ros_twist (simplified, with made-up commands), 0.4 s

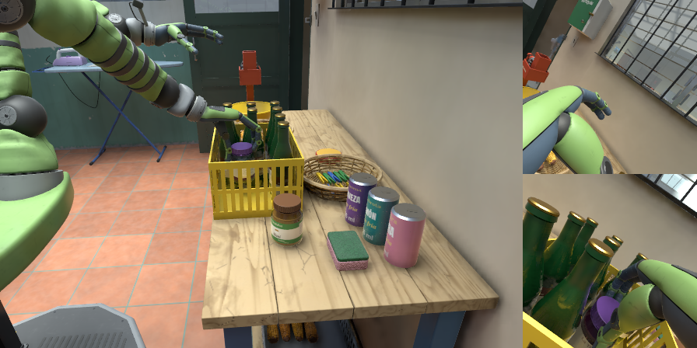R 659 141 138, 33 4 -94, 94 13 33, 62, tips 14 3 146, 23 80 144, 6 80 144. L 582 324 397, 85 -38 -35, -46 -88 -15, 118, tips 15 27 141, 23 -110 144, 6 -110 144. Camera 668 -722 485, 5 90 -44, 100 -7 -2

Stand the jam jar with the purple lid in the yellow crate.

right_twist: {linear: {x: -0.001, y: 0.000, z: -0.083}, angular: {x: 0.00, y: 0.00, z: 0.00}}
right_gripper: {position: 0.046}
right_thumb: {thumb_x: 0.000, thumb_y: 0.000, thumb_z: 0.000}
right_index: {index_x: 0.000, index_y: 0.000, index_z: 0.000}
right_middle: {middle_x: 0.000, middle_y: 0.000, middle_z: 0.000}
left_twist: {linear: {x: 0.000, y: 0.000, z: 0.000}, angular: {x: 0.00, y: 0.00, z: 0.00}}
left_gripper: {position: 0.118}
left_thumb: {thumb_x: 0.000, thumb_y: 0.000, thumb_z: 0.000}
left_index: {index_x: 0.000, index_y: 0.000, index_z: 0.000}
left_middle: {middle_x: 0.000, middle_y: 0.000, middle_z: 0.000}
